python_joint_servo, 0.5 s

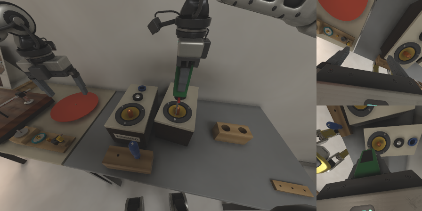R joints 111 33 -85 105 -69 101 -2, 387 -101 1080, 0 0 -100, 97 -24 0, 42. L joints 108 57 -98 94 -79 96 -142, 460 300 1014, 0 0 -100, 0 -100 0, 110. Torso joints 380. Base. Head -5 45. Camera 121 -7 1255, 70 -6 -71, -9 -100 0
right.servo_j([1.934, 0.573, -1.487, 1.824, -1.202, 1.761, -0.031])
right.gripper.move(0.042)
left.servo_j([1.893, 0.986, -1.717, 1.649, -1.385, 1.680, -2.482])
left.gripper.move(0.110)
torso.move(0.380)
base.move(0.000, 0.000, 0.000)
head.move(-0.088, 0.786)

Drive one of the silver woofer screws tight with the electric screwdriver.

right.servo_j([1.890, 0.587, -1.510, 1.870, -1.247, 1.718, -0.015])
right.gripper.move(0.032)
head.move(-0.089, 0.785)
